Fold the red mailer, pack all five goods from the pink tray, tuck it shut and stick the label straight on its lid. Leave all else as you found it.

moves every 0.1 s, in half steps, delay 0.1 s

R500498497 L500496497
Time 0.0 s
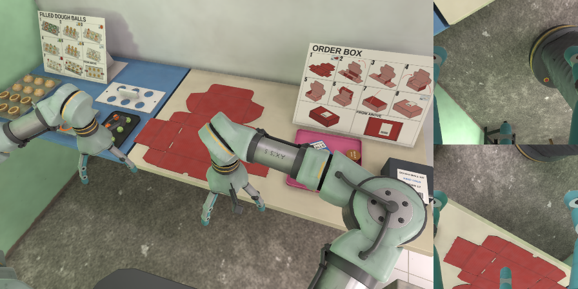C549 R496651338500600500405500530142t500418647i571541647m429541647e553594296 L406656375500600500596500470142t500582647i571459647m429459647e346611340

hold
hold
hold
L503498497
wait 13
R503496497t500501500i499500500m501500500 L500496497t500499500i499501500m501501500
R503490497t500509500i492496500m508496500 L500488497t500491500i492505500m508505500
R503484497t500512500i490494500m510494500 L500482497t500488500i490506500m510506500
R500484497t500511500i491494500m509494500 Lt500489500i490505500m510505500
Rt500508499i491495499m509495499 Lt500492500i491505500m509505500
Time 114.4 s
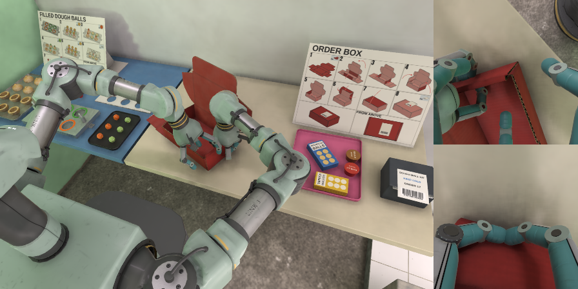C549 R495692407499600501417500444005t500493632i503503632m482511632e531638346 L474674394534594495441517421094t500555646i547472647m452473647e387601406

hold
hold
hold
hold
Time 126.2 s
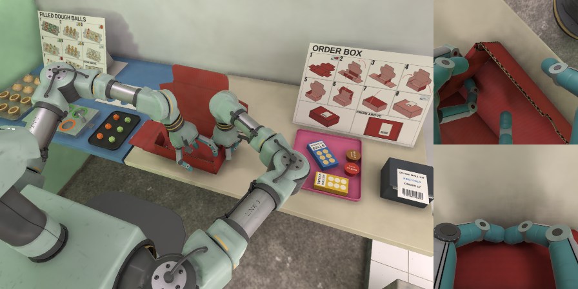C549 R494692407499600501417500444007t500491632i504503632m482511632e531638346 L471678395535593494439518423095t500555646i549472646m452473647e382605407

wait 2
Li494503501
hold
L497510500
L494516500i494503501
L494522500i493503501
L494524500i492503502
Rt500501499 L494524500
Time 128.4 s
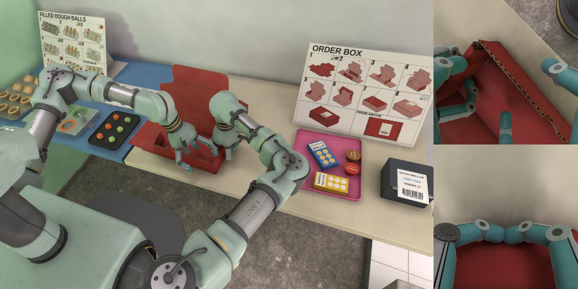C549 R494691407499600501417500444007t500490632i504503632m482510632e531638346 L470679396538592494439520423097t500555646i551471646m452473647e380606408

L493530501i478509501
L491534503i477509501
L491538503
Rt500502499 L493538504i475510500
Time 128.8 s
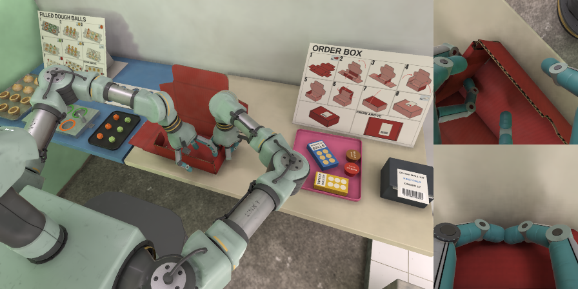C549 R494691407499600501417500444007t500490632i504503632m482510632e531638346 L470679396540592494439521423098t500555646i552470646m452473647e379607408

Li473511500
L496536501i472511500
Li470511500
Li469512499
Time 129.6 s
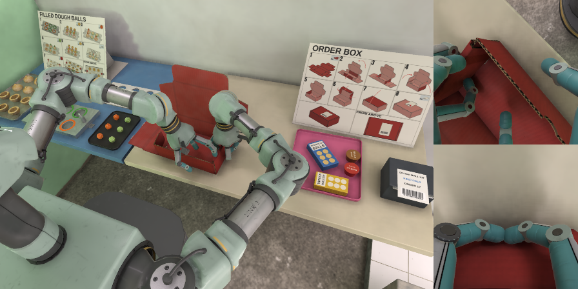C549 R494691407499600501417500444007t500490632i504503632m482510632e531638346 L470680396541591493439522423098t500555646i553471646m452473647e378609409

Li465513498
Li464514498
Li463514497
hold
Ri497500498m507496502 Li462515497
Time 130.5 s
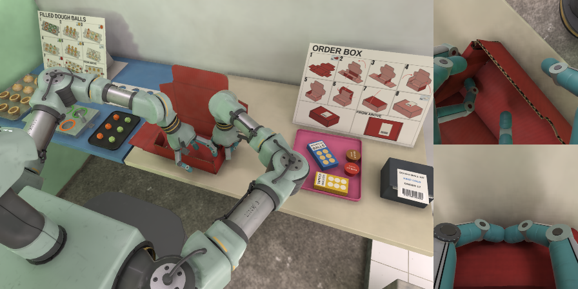C549 R494691407499600502417500444006t500491633i505502633m484509636e531638346 L470680396541591493439522424097t500555646i551471646m452473647e379608409

hold
Ri495498497
Rt500504498 Li461516495
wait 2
Rt500495499i507505499m505498496
Rt500488500i513508500m499501496
Ri513508500m498502495 Li461516495
Rt500493500m498502496
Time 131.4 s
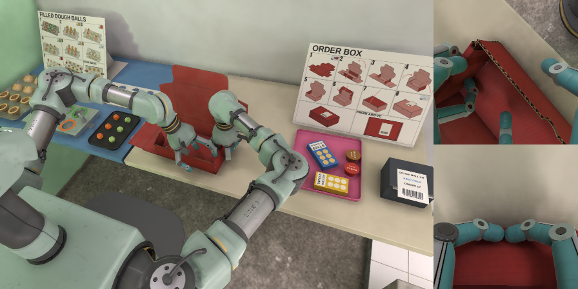C549 R494691407499600501417500444017t500483633i512507632m483509634e531638346 L470680396541591493439522424097t500555646i551471646m452473647e379608409

Rm499501497
Ri501501500
Rm500500499
hold
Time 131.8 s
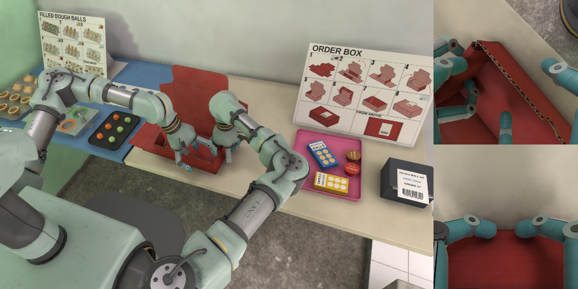C549 R494691406499600501417500444027t500479632i518511633m481511631e531638346 L470680396541591493439522424096t500555646i551471646m452473647e379608409

Rm501500500
Rm501499501 Li461516495
hold
Rm501499501
hold
Rm501499501
hold
Rm502499501
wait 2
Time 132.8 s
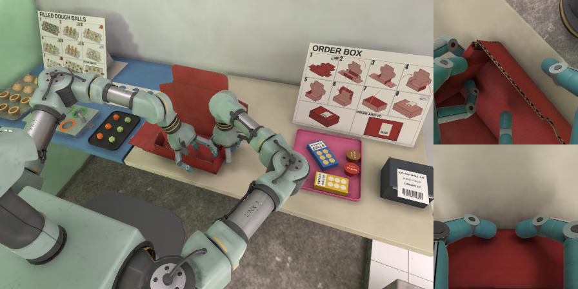C549 R494691406499600501417500444026t500479632i518511633m482510633e531638346 L470680396541591493439522424096t500555646i551471646m452473647e379608409

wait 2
R501502501m501500499
R503502503
hold
Rm500499499
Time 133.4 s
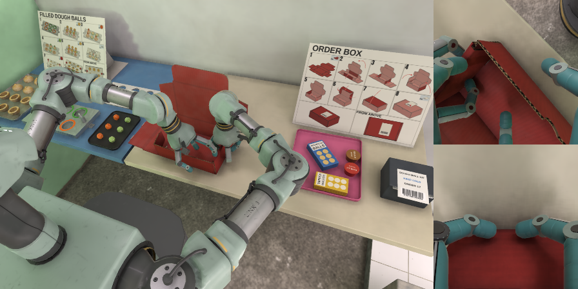C549 R495691407499600501417500444026t500479632i518511633m482511633e531638346 L470680396541591493439522424096t500555646i551471646m452473647e379608409

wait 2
R499500501
R496500501
R494500503
R493500504
hold
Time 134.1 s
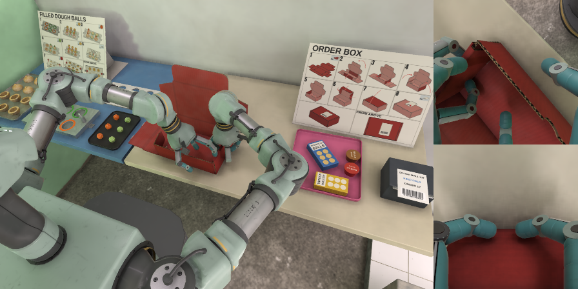C549 R494692407499600501417500444026t500479632i518511633m482510632e530638347 L470680396541591493439522424096t500555646i550471646m452473647e379608409

hold
Rm500500501
Li461516494
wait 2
L491538503501496527500
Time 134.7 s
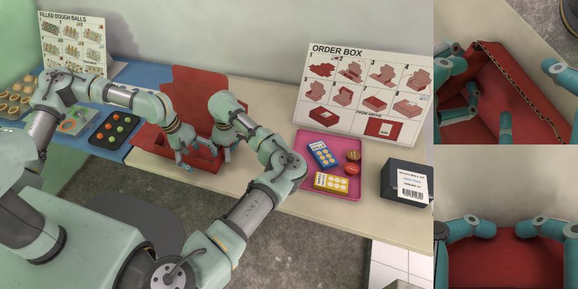C549 R494692407499600501417500444026t500479632i518511633m482510633e530638347 L470679396541591493439522424096t500555646i550471646m452473647e379608409

L490542504501494535500
L490548504
L487554504501496530500i462516495
hold
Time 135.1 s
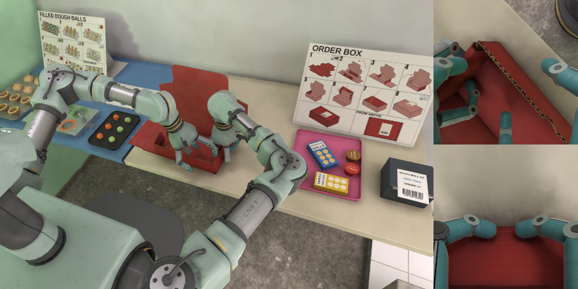C549 R493691407499600502417500444026t500479632i518511633m482510633e530638347 L470679396536593494439519423096t500555646i551471645m452473647e382606408

Li462516496
Li461516497
L490554504
Li461516498
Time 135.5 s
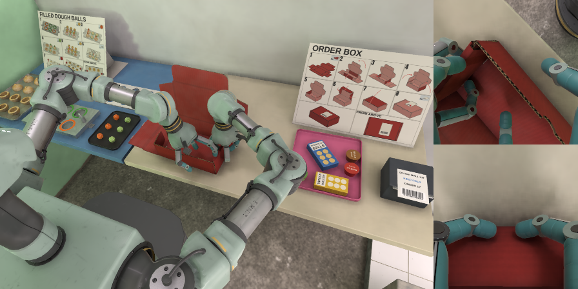C549 R493692407499600501417500444026t500479632i518511633m482510633e530638347 L470679396537593494439519423098t500555646i552470644m452473647e381607408

hold
Li461515498
hold
L491552503
Rt500504500i496498500m504498500 L491548503t500497500i474510501m503502499
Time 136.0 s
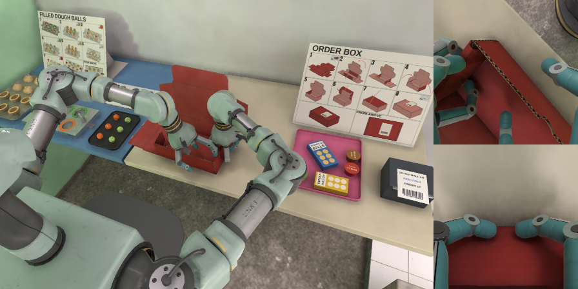C549 R493691407499600501417500444026t500479632i518511633m482510633e530638347 L470679396537593494439520423098t500555646i553470644m452473647e381607408

Rt500505500i496497500m505497500 L499532501t500490500i481509502m510506499
Ri496497500 L506510497t500490500i484508502m510506498
R501498499t500504500i495497499m505497499 L513490496t500491499i484507503m511506495
R500496497t500498500m505497499 L509470495t500490492i484506502m511506489
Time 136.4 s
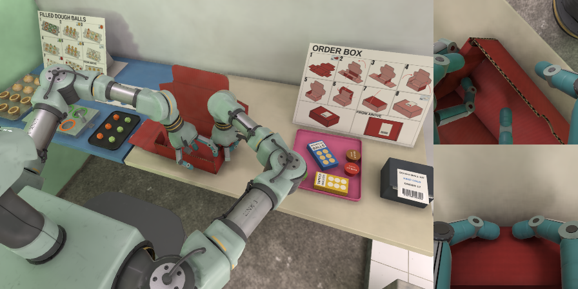C549 R493692408499600501417500444016t500484632i514508633m487507633e530638347 L470678396533594494439516423082t500545646i552473645m463479644e384605407

Ri495498499m501500499 L486442505502504517500t500489489i486505501m511506488
Ri495498500 L457416516504514513500t500488488i488504498m509505491
Ri495498500m500500499 L427408531507538510500t500490493i489506491m503502496
Ri495498499 L407424539511562512500i488507487m503502499
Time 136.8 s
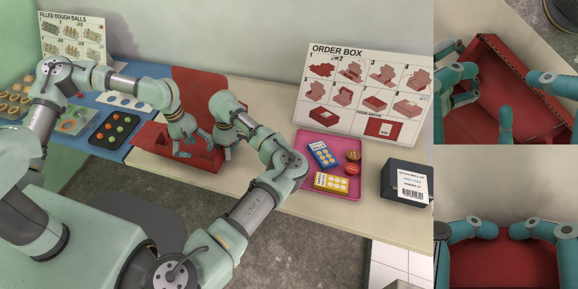C549 R494692407499600501417500444015t500481632i511505634m486508633e530638347 L463665400524597493428513432049t500530633i533481641m474485633e381597405

R503498497i494498499 L399444545512580513500t500497499i490506489
R510498496i494498499 L403456543512582513500t500499502i499501501m503502499
R521498491i494498499m502500499 L432472530508560509500i492504500m511506495
R533498485t500504498i494498495m507497496 Lt500505502i498501498m500499500
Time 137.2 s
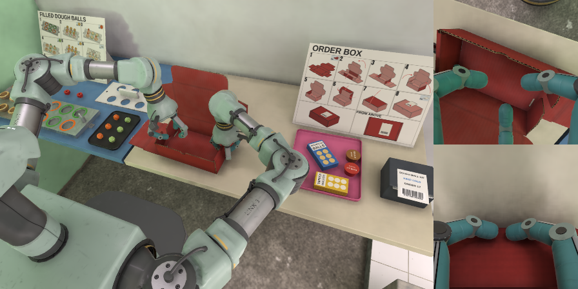C549 R496691407499600501417500444013t500482632i508503634m484508634e531638346 L448659407516598491406512468037t500528635i525485637m480489630e369597406

R541498482t500511494i487493487m516492489 Lt500501498i499500495m498499501
R547498480t500516489i480490478m523488480 L499498499500502503500t500499497i500500497
R544498480t500514490i478491478m523489479 Lt500497498m497499501
R540498481t500513491i479494482m524487479
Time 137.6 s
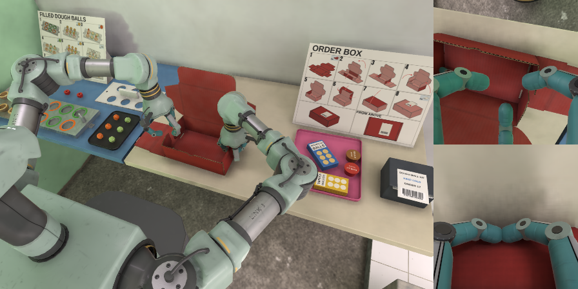C549 R504692404499600501417500444006t500488629i506498630m486507632e536638341 L448658407514599491405511470040t500528633i524486632m476487632e369597406

R531496486t500513492i480494483
R523496489
hold
R504498496
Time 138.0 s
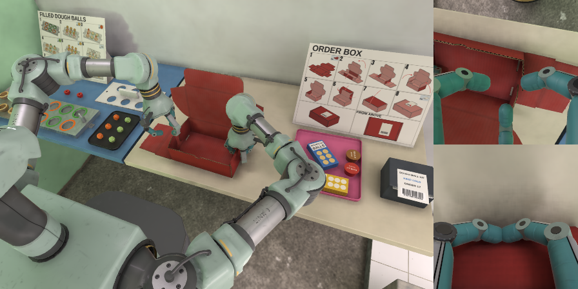C549 R507692402499600501417500444006t500489630i506499631m486507633e539638338 L448658407514599491405511470040t500528633i524486632m476486632e369597406

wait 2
Ri479495482m524486477
hold
R499496499
R497494497t500512491i479495483
Rm524485477
R497494497i479496483
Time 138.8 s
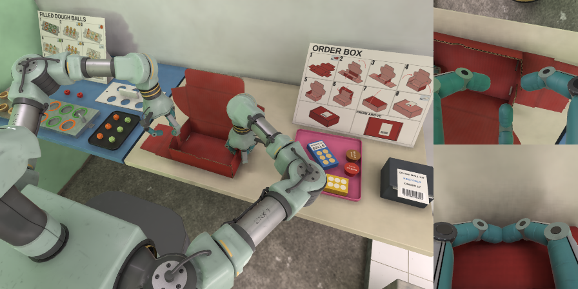C549 R507691402499600501417500444006t500489630i506499631m486507633e539638338 L448659407514599491405511470040t500528633i524486632m476486632e369597406

hold
hold
hold
R499494499t500507495i488497491m515490488 L466516522506526500500
R499494499500500497500t500501499i498500499m502499499 L431532547511550500500
